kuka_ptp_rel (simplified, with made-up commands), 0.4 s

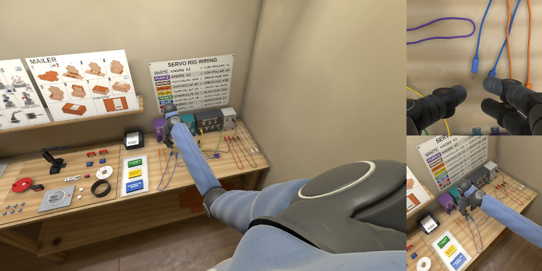R joints 26 4 4 82 5 -108 -73, 858 -324 104, 0 1 -100, 45 89 1, 18, tips 0 -21 176, 15 20 178, -15 20 178. Torso joints 926. Base. Head -34 45. Camera 126 -50 944, 59 -39 -71, -55 -83 0

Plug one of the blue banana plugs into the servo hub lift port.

PTP_REL {A1 -2.74, A2 -0.69, A3 -0.29, A4 -0.88, A5 0.17, A6 3.71, A7 1.22}
GRIP(18.3)
